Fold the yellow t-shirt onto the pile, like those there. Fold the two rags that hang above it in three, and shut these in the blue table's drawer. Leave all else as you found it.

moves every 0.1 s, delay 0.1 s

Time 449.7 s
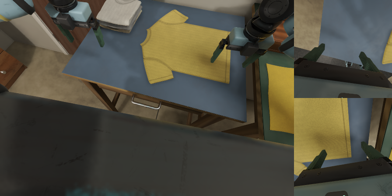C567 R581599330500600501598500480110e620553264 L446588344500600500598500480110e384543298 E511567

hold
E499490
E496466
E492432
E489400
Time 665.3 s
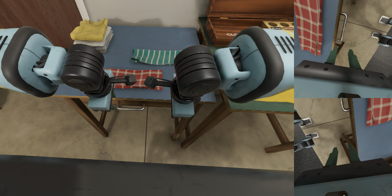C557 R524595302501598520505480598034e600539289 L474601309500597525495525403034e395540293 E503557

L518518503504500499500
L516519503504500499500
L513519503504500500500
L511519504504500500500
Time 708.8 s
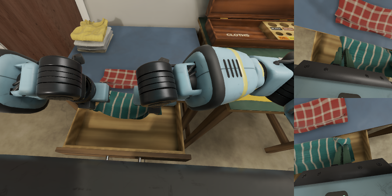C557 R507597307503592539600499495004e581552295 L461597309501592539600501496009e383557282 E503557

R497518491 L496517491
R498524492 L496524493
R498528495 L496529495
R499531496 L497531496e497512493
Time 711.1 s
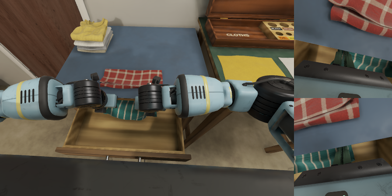C557 R506626320503592539600499495004e580566292 L459626322501592539600501496009e385567280 E503557

R501504501 L500504500
R502505500 L499504500
R502505500 L499504500
R501505501 L499505500
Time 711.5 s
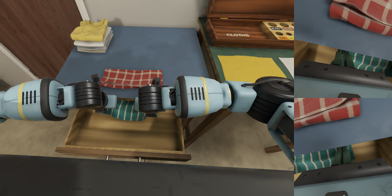C557 R506627320503592539600499495004e580567291 L459627322501592539600501496009e385568279 E503557

R501505501 L500505501
R501504501 L500505501500501501500
R501504501 L500505500
R501505500 L499504500
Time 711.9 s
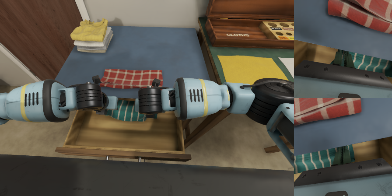C557 R506629320503592539600499495004e580568291 L460629322501592539600501495009e385569279 E503557

R501505500 L499504500
R501504501 L500505500
R501505501 L500505500
R501505500 L500505500
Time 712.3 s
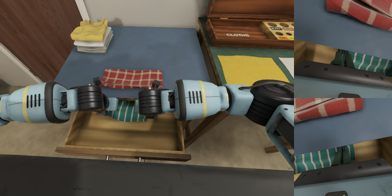C557 R506631319503592539600499495004e580569291 L460631322501592539600501495009e385570279 E503557

R501505500 L500505500
R501505500 L500504500
R501505500 L499504500
R500500500 L500500500
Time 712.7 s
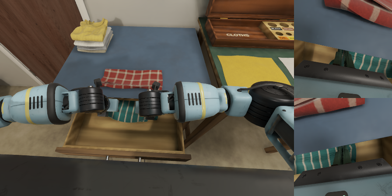C557 R506632319503592539600499495004e580570290 L460633322501592539600501495008e386571279 E503557

hold
hold
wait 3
R501501501 L499500500500500500505
R502500501 L498500500
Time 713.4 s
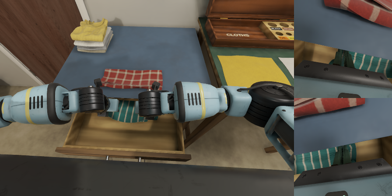C557 R506632319503592539600499495004e580570290 L460632322501592539600501495008e386571279 E503557

R502500501500500500510 L498500500500500500510
R503500501500500500507 L497499500
R503499500500500500514 L497498500
R504498499 L496498500
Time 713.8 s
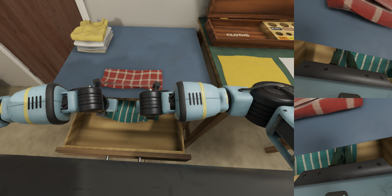C557 R507632319503592539600499495011e581570290 L459632321501592539600501495020e385570278 E503557

R505498500500500500516 L495499500500499500512
R505499500 L495499500
R505499500500500501510 L495499500500500500510
R505499499 L495499500
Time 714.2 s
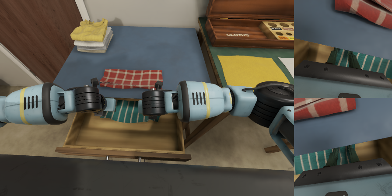C557 R509631319503592539600499495042e583570290 L456631322500592539600501496042e383569277 E503557

R504499499500500500504 L495499500500500500505
R504499499 L495499500
R505499500 L495500500
R506500500 L494500500
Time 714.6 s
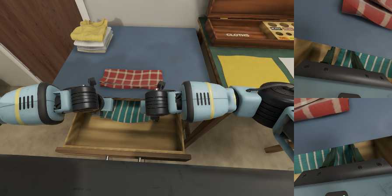C557 R511631319503592539600499495046e585569289 L454631322501592539600501496047e381569276 E503557

R506500499 L494500499
R506500499 L494500499
R506500499500500500503 L494500500500500500503
R505500499 L495499500
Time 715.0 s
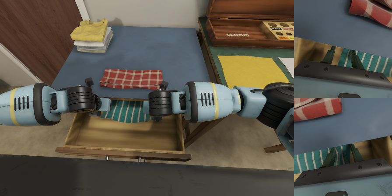C557 R514631319503592539600499495046e588569288 L452631321501592539600501496047e379568274 E503557

R503500499 L497499499
R502499499 L498499499
R502498498 L498499499
R501497498 L498498499
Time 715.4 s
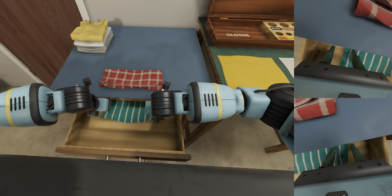C557 R515631318503592539600499495050e589569288 L450630321501592539600501496050e378567273 E503557

R501497499 L499497499
R501496499 L499496499
R502496499 L499495499
R501495499 L499495499
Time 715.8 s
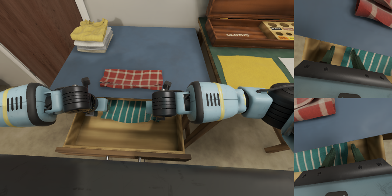C557 R515629317503592539600499495049e590568288 L450629321501592539600501496050e377567273 E503557

R501494498 L499494498
R500494498 L499494498
R500494498e500494502 L499494498
R500494498 L500494498
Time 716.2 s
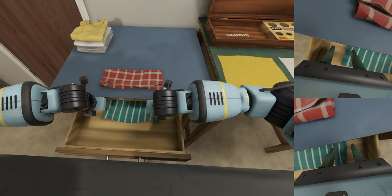C557 R516627317503592539600499495049e590567288 L449626320501592539600501496050e377565272 E503557

R500495498 L500494498
R501496499 L500496499
R501497499 L500497499
R500498500
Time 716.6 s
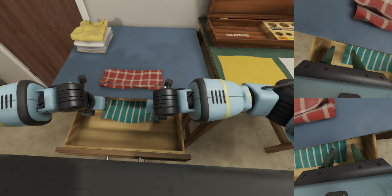C557 R516625316503592539600499495049e591566289 L449624319501592539600501496050e376565272 E503557

hold
hold
hold
R501503500 L500502501
R503505500 L500505501
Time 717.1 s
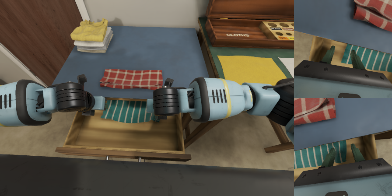C557 R516625316503592539600499495049e591566289 L449624319501592539600501496050e376565272 E503557

R505508500 L499508501
R505509500 L499510501
R506510500 L500511502
R506510501 L500510502e500502500
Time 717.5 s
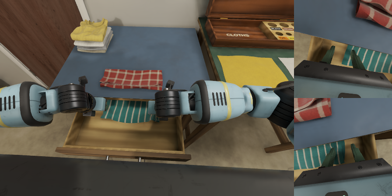C557 R518628316503592539600499495049e593568287 L449628320501592539600501496050e377567272 E503557

R505508501 L499508501
R504506500 L500506501501500499500
hold
L499501500500500500500
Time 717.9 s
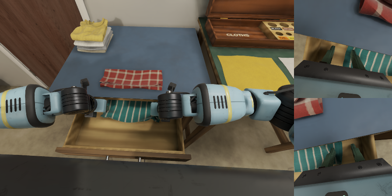C557 R520631316503592539600499495049e594569286 L449631320501592539600500496050e377567272 E503557

hold
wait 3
R500501500 L500501500
R500502501
L501501500
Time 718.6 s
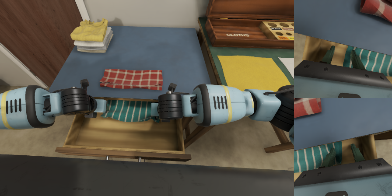C557 R520631317503592539600499495049e594569286 L449631320501592539600501496050e377567271 E503557

R500501500 L501501501
R500501500 L500501501
R500501501
R500501501 L500501500
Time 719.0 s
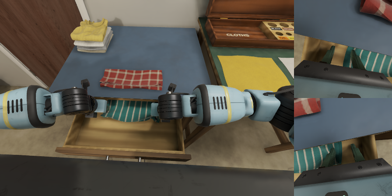C557 R520632317503592539600499495049e594569286 L449632321501592539600501496050e377567272 E503557

R500502500
L500501500
hold
hold
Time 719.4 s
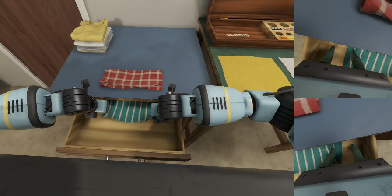C557 R520632317503592539600499495049e594569286 L449632321501592539600501496050e377568272 E503557

hold
R501501502 L500500501
R501501503 L500501503
R502500504 L500501505
R502500504 L500501505
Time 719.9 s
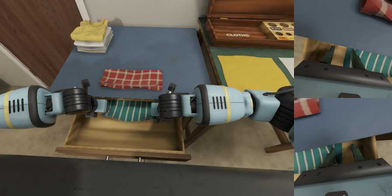C557 R521632318503592539600499495050e594569286 L449632322501592539600501496050e377568272 E503557

R502500504 L500500504
R502500504 L499500504
R502500504 L499500504
R502500504 L500500504
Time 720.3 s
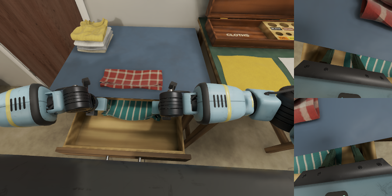C557 R521632319503592539600499495050e595569286 L449632323501592539600500496050e378568272 E503557

R502500504 L500500504
R502501504 L500500504
R502501504 L499499504
R502501504 L499500504
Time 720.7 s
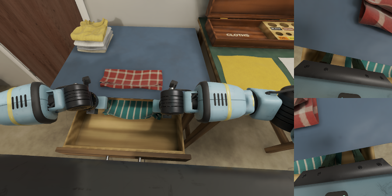C557 R522632321503592539600499495050e595569286 L448632325501592539600501496050e378568273 E503557

R502501503
hold
L501500500
hold
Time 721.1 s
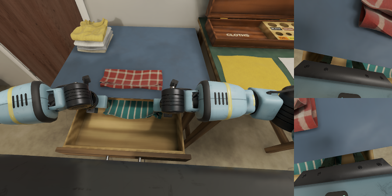C557 R523632322503592539600499495050e596569286 L449632326501592539600501496050e378568273 E503557

hold
hold
R500496497 L500496497
R499491494 L500491493
R498486490 L500485489
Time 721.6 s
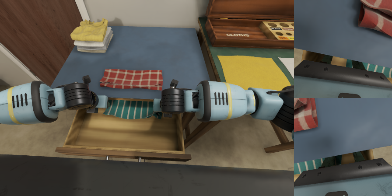C557 R523631321503592539600499495049e596568286 L449631325501592539600501496050e378567273 E503557

R497481488 L500481487
R496479489499500499500 L500479489
R496479491 L500479491499500501500
R496478493499500500500e497488505 L501479492498500501500
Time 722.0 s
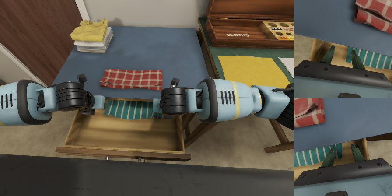C557 R521621316503592538600499495049e595565287 L449621319501592539600501496050e376564272 E503557

R496478493498501500500e497487506 L502478492498500500500
R494478494497500500500 L503477494498500500500
R494478495497500500500 L503478495497500500500
R495481497498500500500 L504481497e502489506
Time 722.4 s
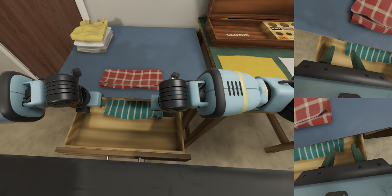C557 R519613313503593535600499495049e594560289 L449612316500593536600501496050e375560273 E503557

R496487499 L503487498498500500500
R498494500499500500500 L501494499
hold
L500500500
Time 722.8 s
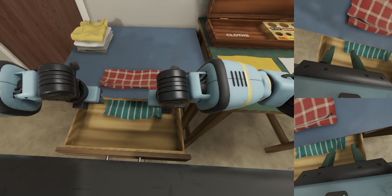C557 R518608313503594534600499494049e593559290 L450608316500594534600501496050e376558275 E503557

R500500500
R500499501 L501499501
R498495505499500500500 L502496505499500500500
R497491510497500500500 L503492510497500500500
R495488516495500500500 L505488516495500500500
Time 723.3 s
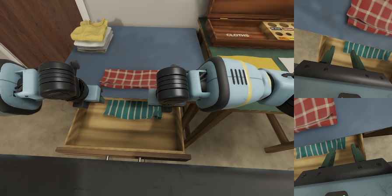C557 R517607314503595532600499495049e592557291 L451607317501594533600501495050e377557276 E503557

R494486520493500501500 L507485521493501500500
R494487523493500501500 L507487523493500500500
R495490524494500501500 L506491523493500500500
R495495524494500500500 L506496524494500500500
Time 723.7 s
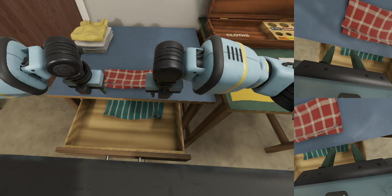C557 R515601323502597523600499495049e588554293 L454601326500597523600501495050e384555283 E503557

R496499526495500500500e487494505 L505499525495500500500
R497501527496500500500e486494505 L504501526495500501500
R497502527496500500500 L504501526495500501500
R496503527495500501500 L505503527496500500500
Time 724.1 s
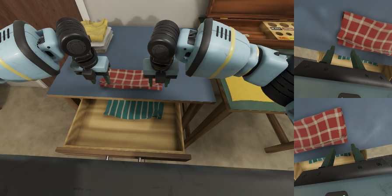C557 R513600335502599515600499495049e581552295 L456601338500599514600501495050e392555290 E503557

R497504527496500501500 L504505527496500500500
R499505522497500500500 L502505522497500500500e516497510
R499504516498500500500 L501503515498500500500
R499502508 L501501508
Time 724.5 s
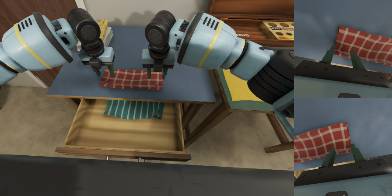C557 R512603345501600508600499495049e574552296 L457603348500600508600501495050e399554294 E503557

hold
hold
hold
R500505502 L499505501
